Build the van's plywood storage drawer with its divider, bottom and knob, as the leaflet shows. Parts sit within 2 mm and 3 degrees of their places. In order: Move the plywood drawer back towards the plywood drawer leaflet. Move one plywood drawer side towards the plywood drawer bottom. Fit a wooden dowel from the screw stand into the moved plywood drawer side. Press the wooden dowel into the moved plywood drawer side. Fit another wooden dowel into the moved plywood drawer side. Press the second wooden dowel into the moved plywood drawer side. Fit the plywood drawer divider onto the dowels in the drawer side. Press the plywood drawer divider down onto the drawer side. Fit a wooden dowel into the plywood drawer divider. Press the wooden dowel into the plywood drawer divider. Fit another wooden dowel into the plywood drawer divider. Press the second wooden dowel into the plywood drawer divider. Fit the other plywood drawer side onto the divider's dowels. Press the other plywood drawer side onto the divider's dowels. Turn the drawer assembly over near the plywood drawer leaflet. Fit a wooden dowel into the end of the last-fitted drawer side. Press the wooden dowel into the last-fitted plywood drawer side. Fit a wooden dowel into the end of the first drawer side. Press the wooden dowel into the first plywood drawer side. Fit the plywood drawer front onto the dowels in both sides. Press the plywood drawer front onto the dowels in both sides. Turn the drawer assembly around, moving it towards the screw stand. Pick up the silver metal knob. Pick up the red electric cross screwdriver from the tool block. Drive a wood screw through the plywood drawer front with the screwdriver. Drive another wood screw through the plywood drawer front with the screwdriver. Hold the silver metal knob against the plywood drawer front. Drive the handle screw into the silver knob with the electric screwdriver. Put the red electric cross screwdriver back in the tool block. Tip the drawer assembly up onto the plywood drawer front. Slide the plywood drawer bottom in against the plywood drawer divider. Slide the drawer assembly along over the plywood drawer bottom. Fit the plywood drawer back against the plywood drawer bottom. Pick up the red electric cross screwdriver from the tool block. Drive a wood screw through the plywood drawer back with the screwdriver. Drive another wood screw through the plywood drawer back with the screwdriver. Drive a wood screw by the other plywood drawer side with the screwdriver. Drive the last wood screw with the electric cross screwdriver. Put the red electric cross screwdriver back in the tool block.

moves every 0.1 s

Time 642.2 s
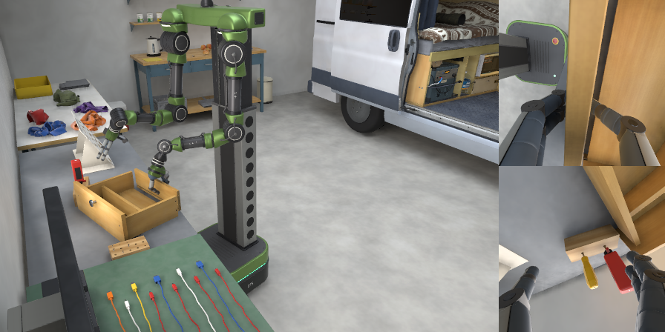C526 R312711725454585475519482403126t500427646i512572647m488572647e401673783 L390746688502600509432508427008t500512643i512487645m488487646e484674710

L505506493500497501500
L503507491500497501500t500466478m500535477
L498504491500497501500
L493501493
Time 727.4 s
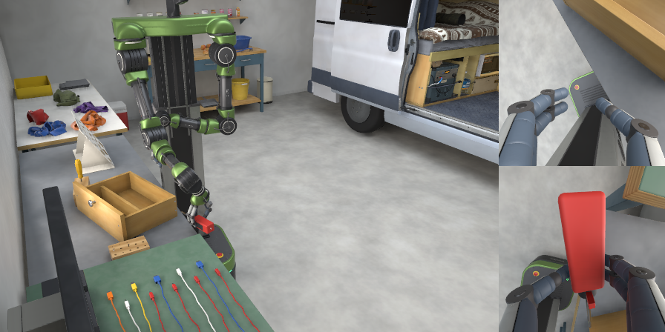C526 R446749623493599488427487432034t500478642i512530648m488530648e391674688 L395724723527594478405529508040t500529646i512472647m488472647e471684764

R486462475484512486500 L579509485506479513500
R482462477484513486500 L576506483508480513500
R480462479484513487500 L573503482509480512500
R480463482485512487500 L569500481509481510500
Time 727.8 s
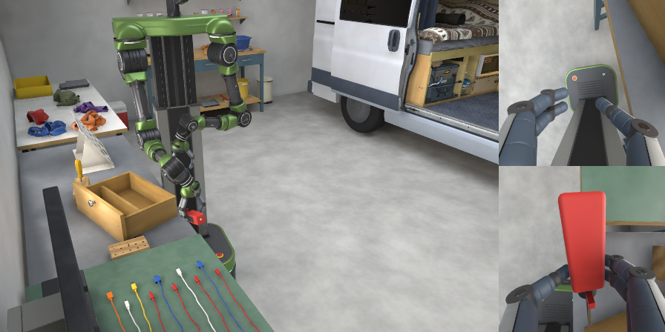C526 R440736615506595470416489447034t500478642i512530648m488530648e382679697 L422726717515599494402514486040t500529646i512472647m488472647e490680782

R479464485485511488500 L567498481508481509500
R478465487485511489500 L565497481508480508500
R476465490485511489500 L566497481508480508500
R475464492485510489500 L567498481508479507500
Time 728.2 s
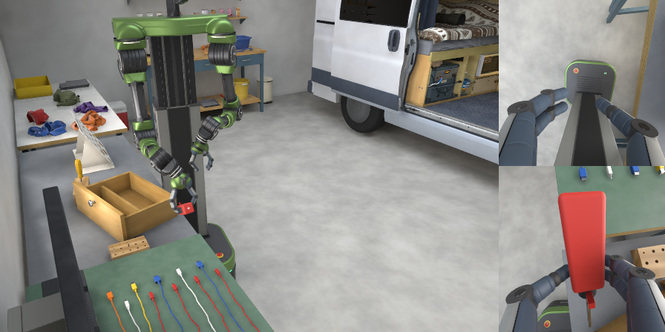C526 R433723610514587452408493460034t500478642i512530648m488530648e375682706 L445725711503600507407505463040t500529646i512472647m488472647e479678797

R475468495486510490500 L567498482508480506500
R478473497488508491500 L566498484508481506500
R484482499491506494500 L558498488507484505500
L546498492506488504500
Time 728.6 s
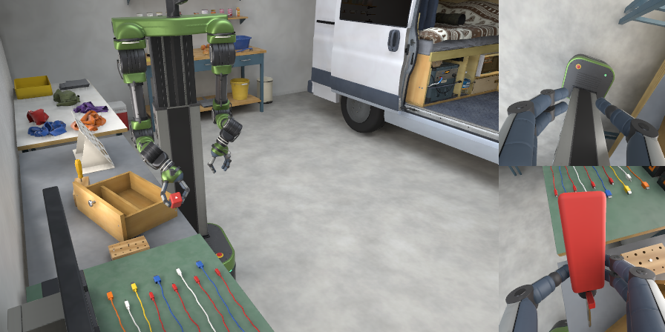C526 R426715608517579441405498469034t500478642i512530648m488530648e370684715 L464725706493599514416502445040t500529646i512472647m488472647e463680791

Rt500538478i500461483m500461483 L530498496504493502500
R500498502 L516499498
L507499500501499499500
hold
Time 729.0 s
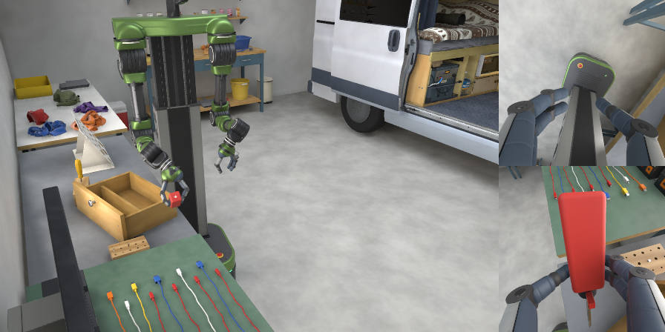C526 R426714608517578439405498470034t500478642i512530648m488530648e369684716 L472724705490598517420503440040t500529646i512472647m488472647e461681786

hold
L499500500
L499500500500500500500
hold
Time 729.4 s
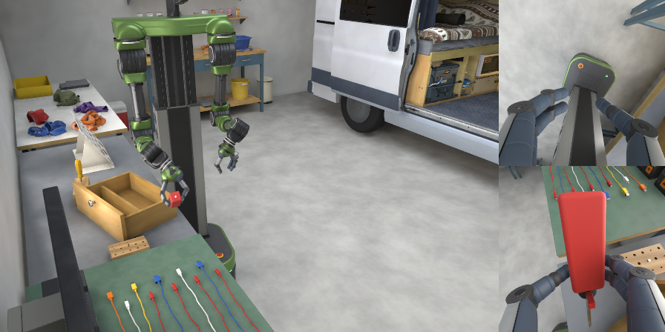C526 R426714608517578439405498470034t500478642i512530648m488530648e369684716 L472724705491598518420503440040t500529646i512472647m488472647e461682786

hold
hold
hold
R499498501
L499500502
R499498501
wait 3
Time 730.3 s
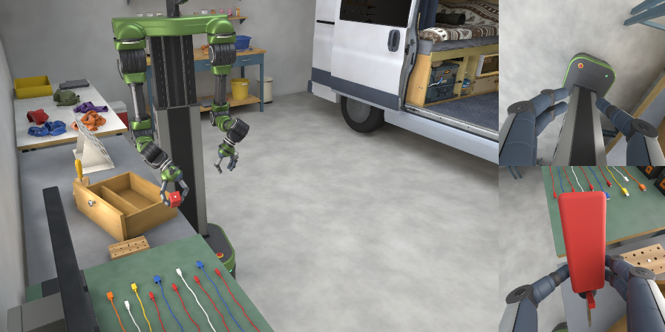C526 R426714608517578439405498470034t500478642i512530648m488530648e369684716 L472724705491598518420503440040t500529646i512472647m488472647e461682786

Rt500538477 B501502498
B502509492
B505519484
B508529475
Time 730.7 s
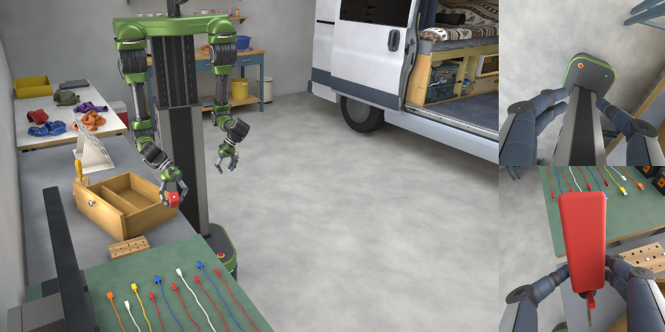C526 R425714608516578439404498473034t500478642i512530648m488530648e372684718 L473724704492598518419504442040t500529646i512472647m488472647e466682785

B510538467
B512546459
B515553453
B517557449
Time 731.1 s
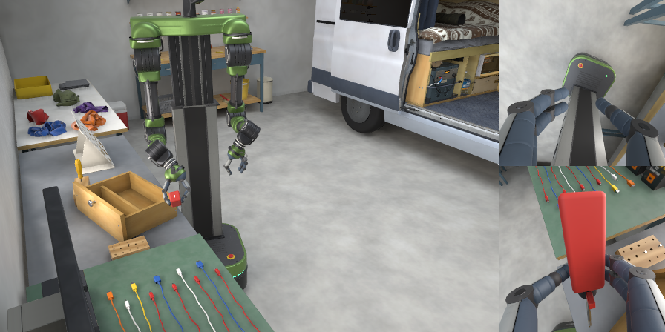C526 R427714609508577437401498484034t500478642i512530648m488530648e387684724 L487724698493598519412503452040t500529646i512472647m488472647e488682779

B517561446
B518563444
B519563443
B519562444
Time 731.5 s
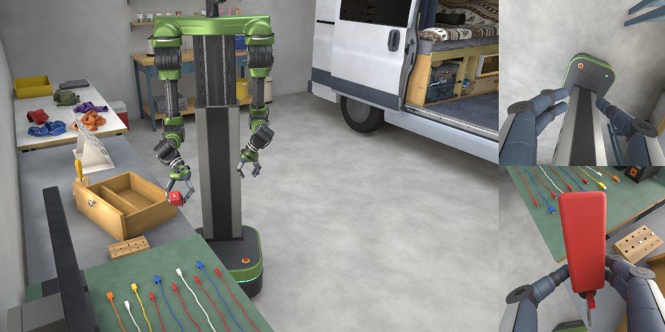C526 R429714610497578437400498501034t500478642i512530648m488530648e410684730 L504724688496598520405503468040t500529646i512472647m488472647e519682767

B517560446
B516556450
L499499501 B514550455
B512543461
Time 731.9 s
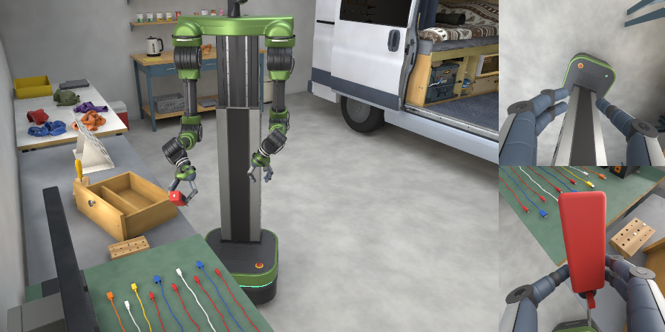C526 R432714610488578438401498517034t500478642i512530648m488530648e430684732 L517724675499598520402503483040t500529646i512472647m488472647e544682752

B510535468
B507527476
B504517485
B502507494
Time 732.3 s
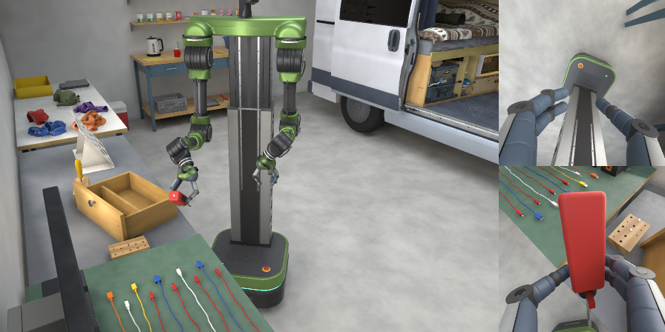C526 R433714610483578439403498524034t500478642i512530648m488530648e441684732 L523724668501598520401503490040t500529646i512472647m488472647e555682743

hold
hold
hold
hold
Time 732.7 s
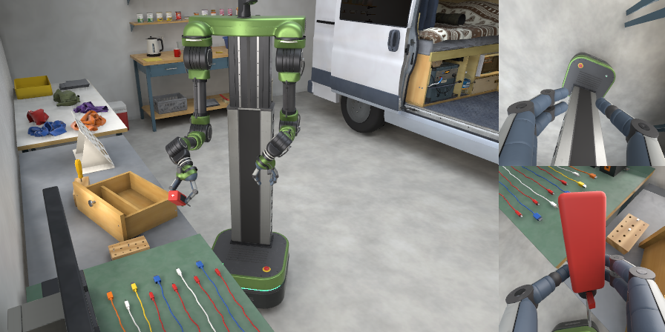C526 R431714610483578439403498524034t500478642i512530648m488530648e441684732 L522724669501598520401503490040t500529646i512472647m488472647e555682743

hold
hold
hold
Rt500539476
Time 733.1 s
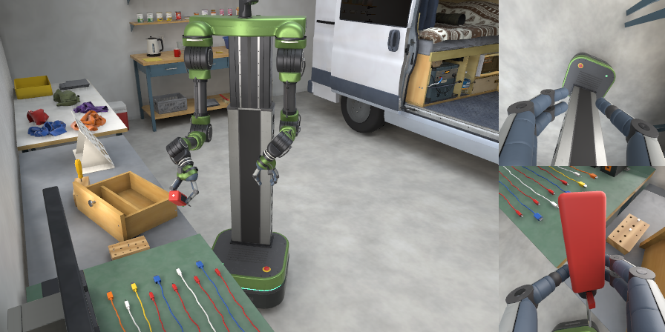C526 R432714610483578439403498524034t500478642i512530648m488530648e441684732 L523724668501598520401503490040t500529646i512472647m488472647e556682743

hold
hold
hold
hold
R501503501e500504500 L500504501e500505499
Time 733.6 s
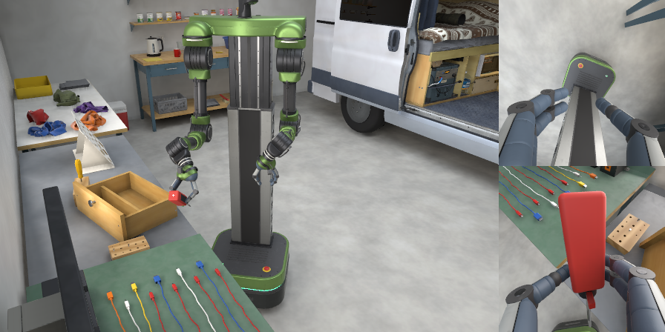C526 R432714610483578439403498524034t500478642i512530648m488530648e441684732 L522724668501598520401503490040t500529646i512472647m488472647e556682743

R500511501e500512500 L500512501e500513499
R500520501e500520500 L500521501e500520500
R500524501e500524500 L500525501e500524500
R500524501e500525500 L501525501e500525500
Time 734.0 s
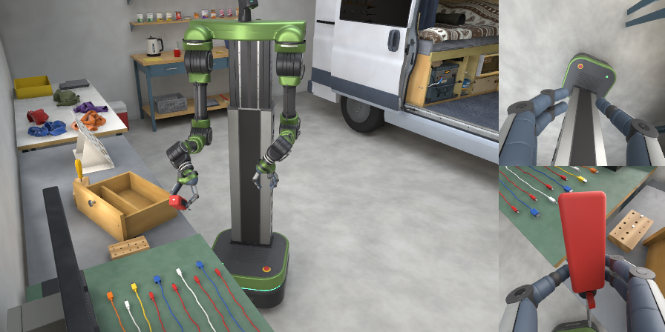C526 R432719610483578439403498524034t500478642i512530648m488530648e441690732 L522729668501598520401503490040t500529646i512472647m488472647e556687743

R501519502e500523500 L501520501e500523499
R501510502e500515500 Le500515499
L500504501
hold
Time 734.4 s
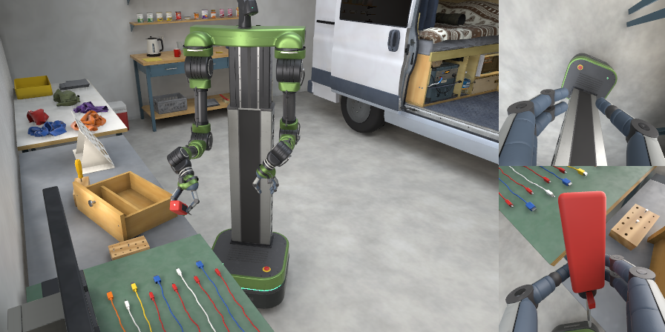C526 R432726610483578439403498524034t500478642i512530648m488530648e441696732 L523736668501598520401503490040t500529646i512472647m488472647e556693743

hold
R500499501
hold
R498498500
R491495497496502502500
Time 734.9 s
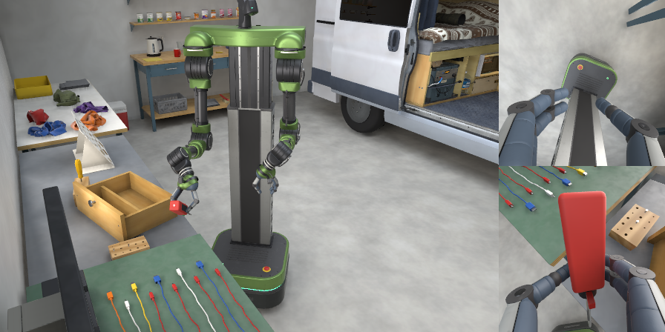C526 R432726610483577439403498524034t500478642i512530648m488530648e441696732 L522736668501598520401503490040t500529646i512472647m488472647e556693743

R480490492491504504500
R466485485485507507500
R455481480481509508500
R448478476478510510500
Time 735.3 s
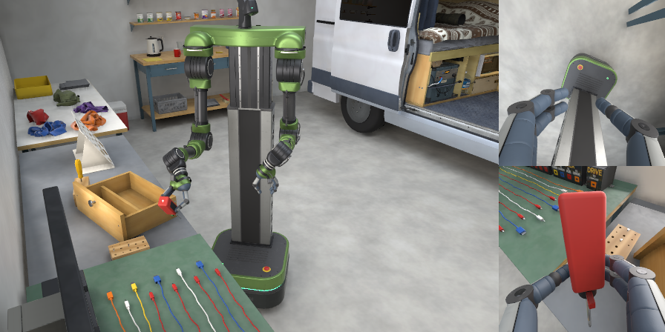C526 R419720603472564428406496533034t500478642i512530648m488530648e441696732 L522736668501598520401503490040t500529646i512472647m488472647e556693743

R444477474476511511500
R443476473476511511500
R443476473476511511500
R443476473475511511500
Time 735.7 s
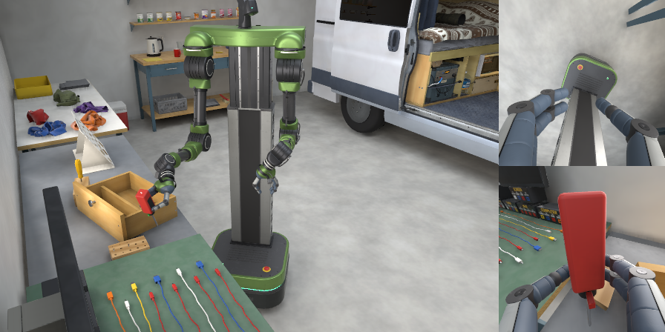C526 R402713594458540419411495545034t500478642i512530648m488530648e438695728 L522736668501598520401503490040t500529646i512472647m488472647e556693743

R443477474476511511500
R447482476478511510500
R454490479481510509500
R469506487487507506500
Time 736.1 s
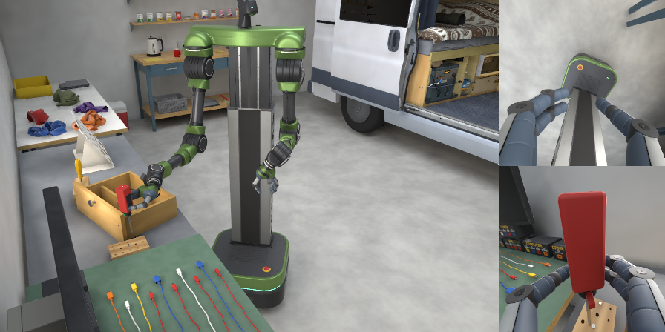C526 R381706584443510418418499557034t500478642i512530648m488530648e434693720 L522736668501598520401503490040t500529646i512472647m488472647e556693743

R483519494493504504500
R494525499
R499523501
R501515501
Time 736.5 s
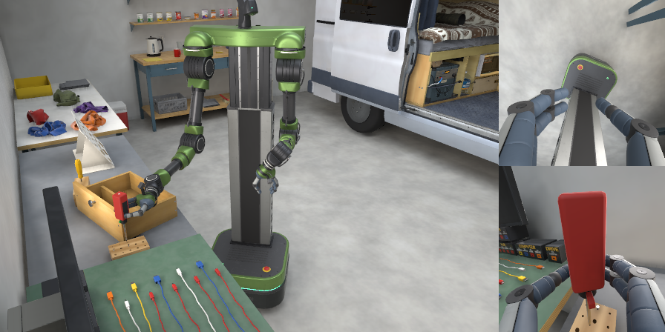C526 R378715583441505419419500559034t500478642i512530648m488530648e431692716 L522736668501598520401503490040t500529646i512472647m488472647e556693743

R501508501
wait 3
Rt500539475i500461484
hold
hold
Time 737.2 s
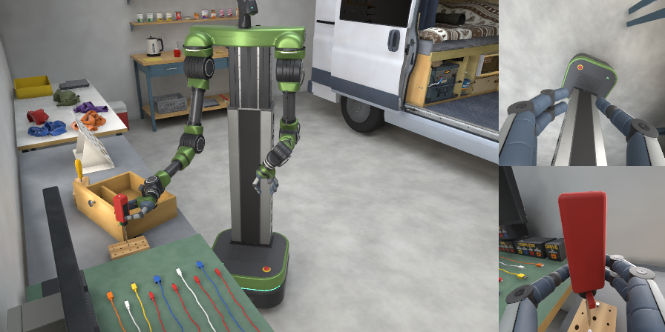C526 R378716583441505419419500559034t500478641i512530648m488530648e431692715 L522736668501598520401503490040t500529646i512472647m488472647e556693743

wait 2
R502498503
R504499504
R504499504
hold
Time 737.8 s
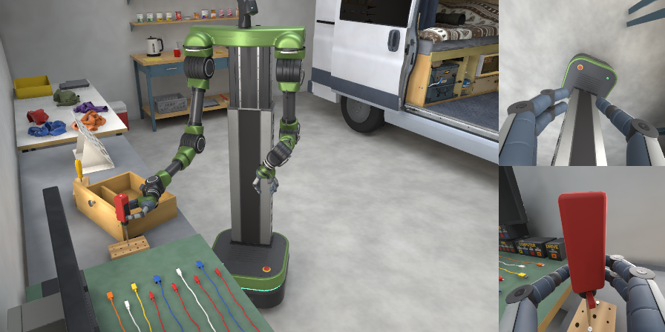C526 R379716584441505419419500559034t500478641i512530648m488530648e432692716 L522736668501598520401503490040t500529646i512472647m488472647e556693743

hold
R501499501
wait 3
R501500502
R501502502
R501504502
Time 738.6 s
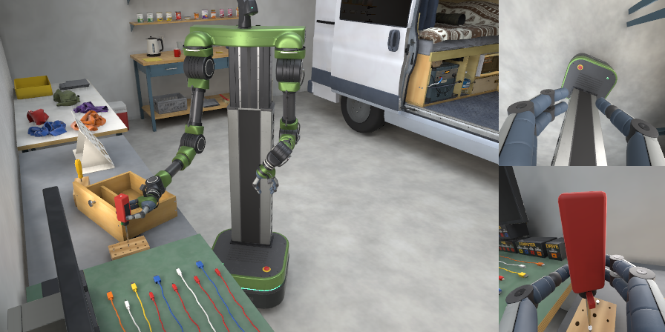C526 R379717584441505419419500559034t500478641i512530648m488530648e432692716 L522736668501598520401503490040t500529646i512472647m488472647e556693743

R501505502
R501504501
R500504501
hold
